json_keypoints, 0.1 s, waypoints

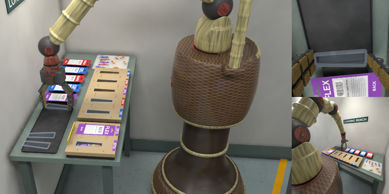R 705 183 29, -1 0 -100, 99 -11 -1, 103. Camera 339 1397 871, -1 -84 -54, -100 -1 3
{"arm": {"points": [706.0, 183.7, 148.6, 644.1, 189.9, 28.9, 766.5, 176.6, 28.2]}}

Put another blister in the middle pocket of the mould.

{"arm": {"points": [701.3, 181.4, 160.2, 640.7, 187.4, 40.4, 761.0, 174.7, 39.9]}}
